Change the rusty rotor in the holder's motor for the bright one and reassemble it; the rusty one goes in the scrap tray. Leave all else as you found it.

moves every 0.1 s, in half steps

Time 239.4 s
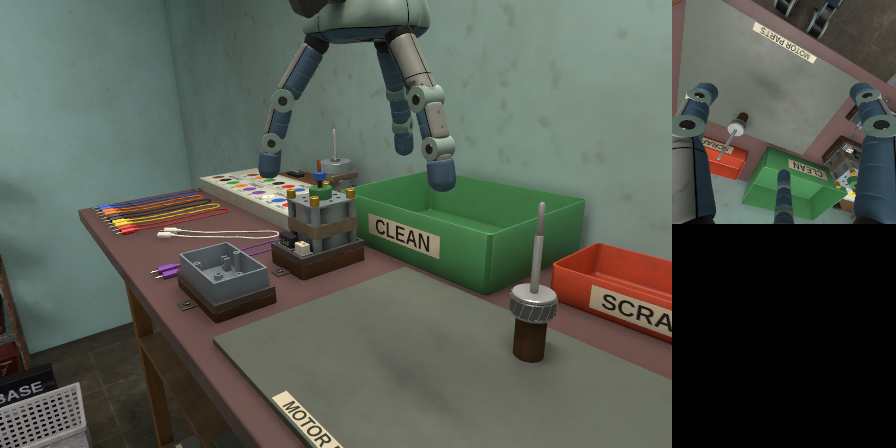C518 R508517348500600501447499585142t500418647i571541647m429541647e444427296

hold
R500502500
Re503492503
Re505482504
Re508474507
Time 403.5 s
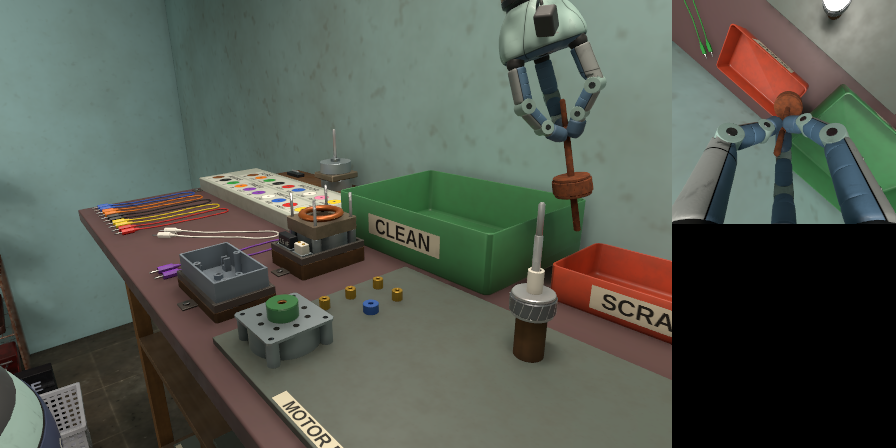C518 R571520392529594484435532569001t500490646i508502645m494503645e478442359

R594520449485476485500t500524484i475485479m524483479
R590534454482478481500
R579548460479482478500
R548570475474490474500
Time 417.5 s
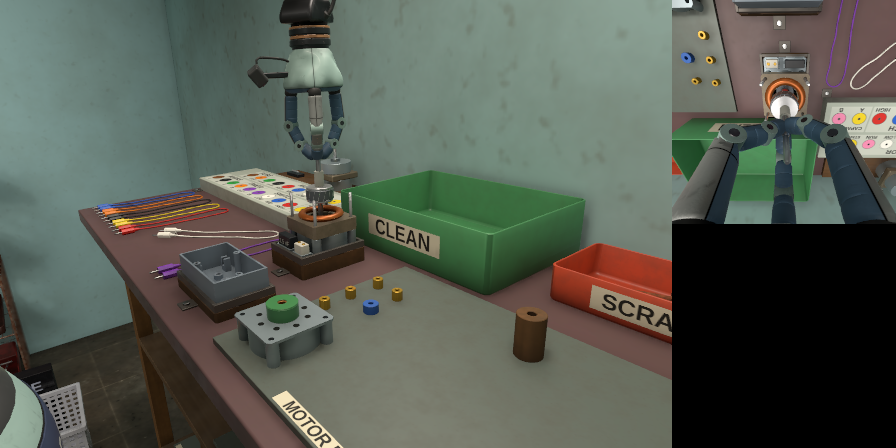C518 R493530433500600500491500600000t500494644i507504645m491505645e451428368

hold
hold
hold
hold
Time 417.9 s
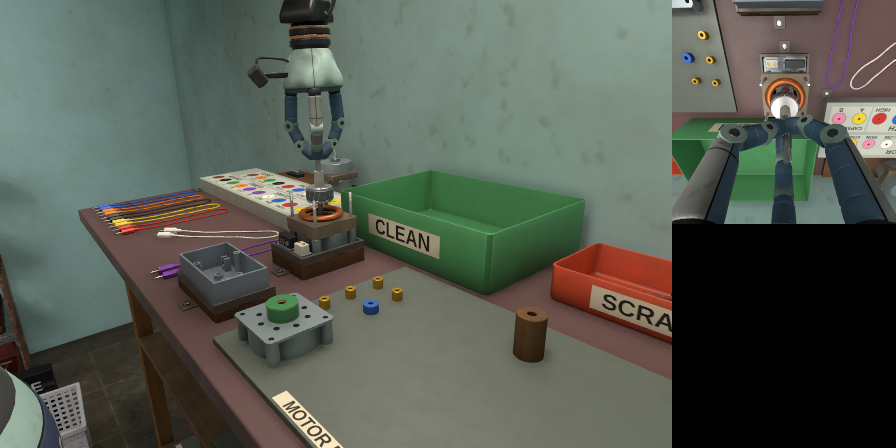C518 R493530433500600500491500600000t500494644i507504645m491505645e451428368

R497498497
R495500496
R495502498
R498506499
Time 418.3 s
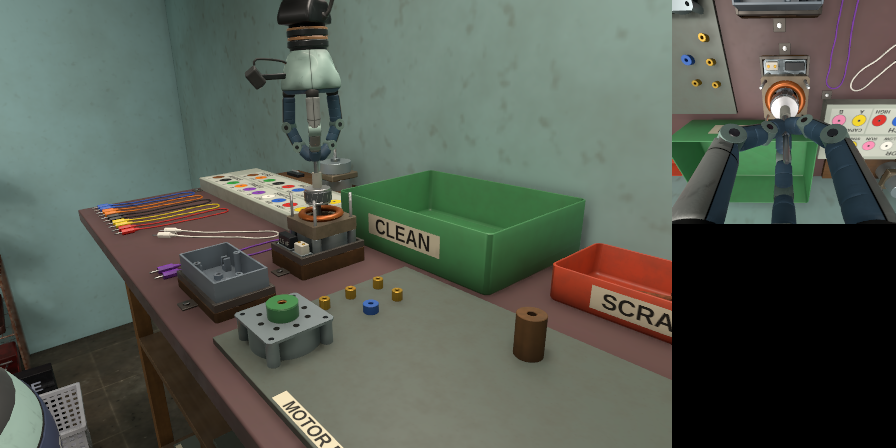C518 R492530433500600500491500600000t500494644i507504645m491505645e451428368

R502508501t500515491
R502510501
R500514500
R500518500
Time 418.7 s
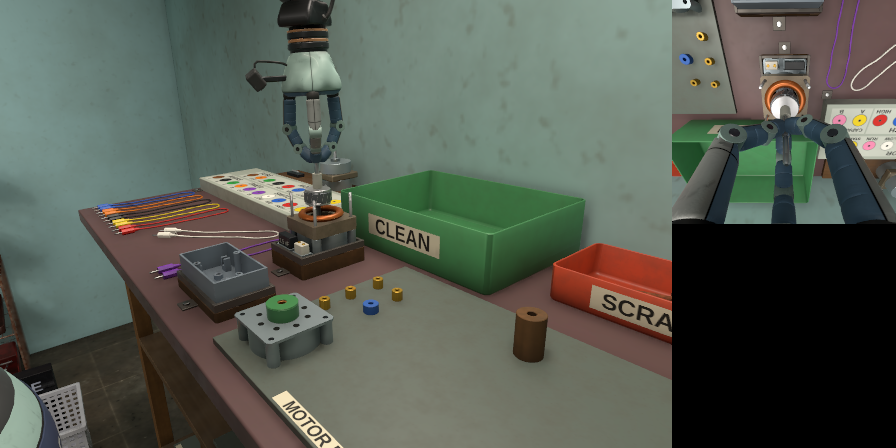C518 R493531433500600500491500600000t500494644i507504644m491505645e451428368

R500522500
R500498500t500519487i474485478m527485478
hold
hold
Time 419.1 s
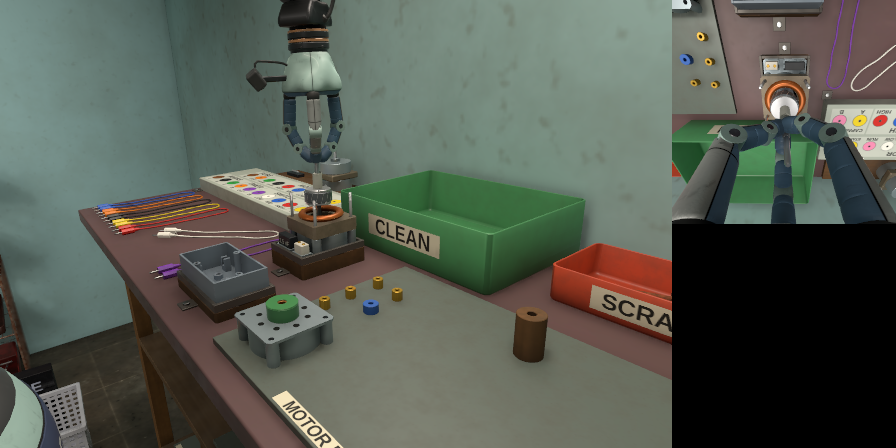C518 R493531433500600500491500600000t500496643i506501643m493502643e451428368

Ri474490480
Ri476488480m523487481
Rt500517488
R500502500t500517488m523487481
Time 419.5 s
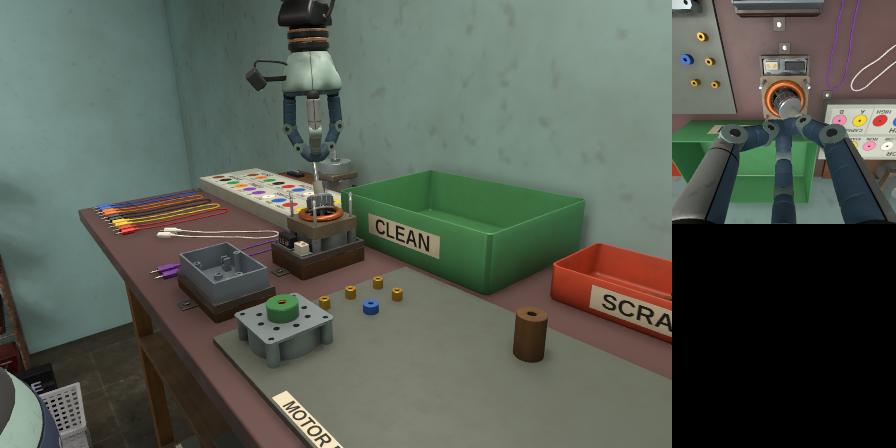C518 R493531433500600500491500600000t500495643i506503644m494503643e451428368

Rt500514490i479490483m520490484
Rt500496503i501503503m498502503
Ri502503504m498503504
hold
Rt500500501i498501501m502501501
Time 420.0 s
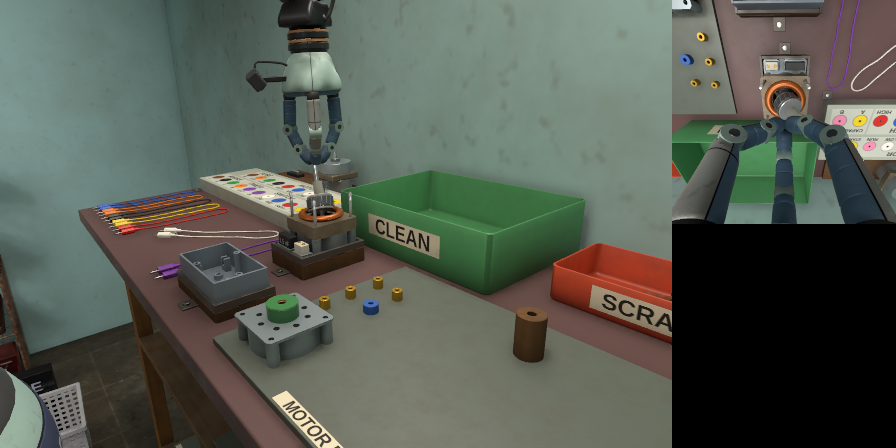C518 R493531433500600500491500600003t500492646i508505647m492506647e451428368

R498492504496500498500t500484500i512507500m488507500
R499480508493500497500t500485500
R497466516485500495500m489506500
R495452526475500493500t500496500i505503500m495502500
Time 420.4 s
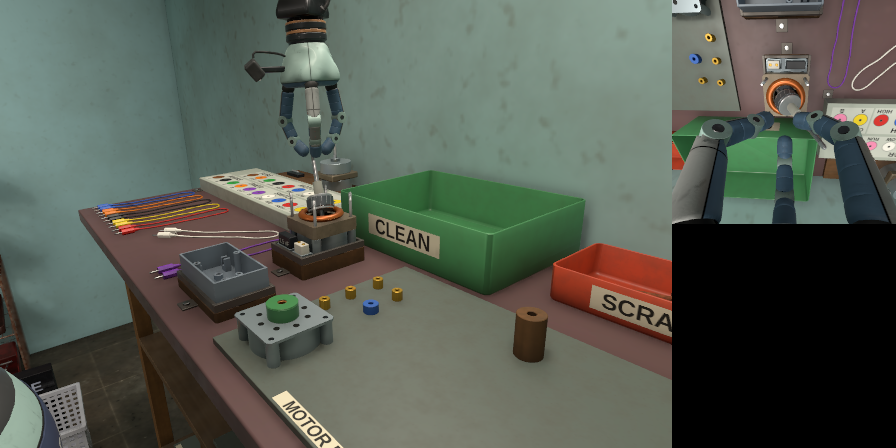C518 R492527434502600494490507599027t500478646i518511647m482512647e450429370

R492458538471500492500
R492478544469500491500
R493496547469500491500t500501500i500499499
R492506549469502491500
